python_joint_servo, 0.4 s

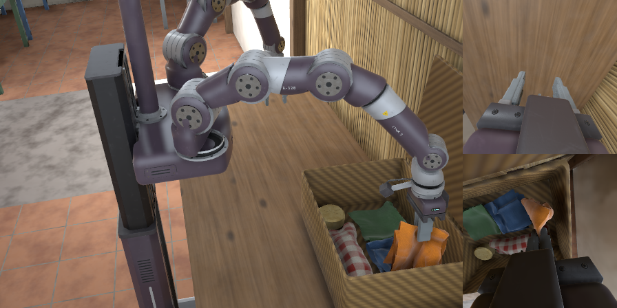R joints 23 60 14 61 -3 41 -17, 543 -404 205, 4 -5 -100, -7 -100 5, 6. L joints 38 42 34 80 0 24 52, 385 436 170, 0 -1 -100, 100 -1 0, 59. Torso joints 886. Base. Camera 29 -1181 1011, 9 83 -54, 99 -15 -8
right.servo_j([0.409, 1.045, 0.252, 1.070, -0.047, 0.714, -0.301])
right.gripper.move(0.006)
left.servo_j([0.655, 0.738, 0.599, 1.399, 0.007, 0.411, 0.900])
left.gripper.move(0.059)
torso.move(0.886)
base.move(0.000, 0.000, 0.000)

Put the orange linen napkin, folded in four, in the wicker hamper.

right.servo_j([0.414, 1.138, 0.242, 1.001, -0.067, 0.701, -0.291])
right.gripper.move(0.004)
